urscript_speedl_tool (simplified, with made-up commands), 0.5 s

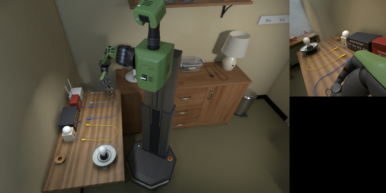R -317 966 1162, 56 68 -48, -65 0 -76, 7, tips 15 31 124, 15 63 125, 6 44 67, -10 41 58. Base. Camera 1120, 0 68 73, 100 0 0

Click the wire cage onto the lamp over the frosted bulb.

speedl(in_tool([0.007, 0.031, 0.002, 0.03, 0.05, -0.02]), a=5)
rq_move(255)
set_thumb([0.000, 0.000, 0.000])
set_index([0.000, 0.000, 0.000])
set_middle([0.000, 0.000, -0.007])
set_ring([0.000, 0.002, -0.004])
set_base([0.000, 0.000, 0.000])
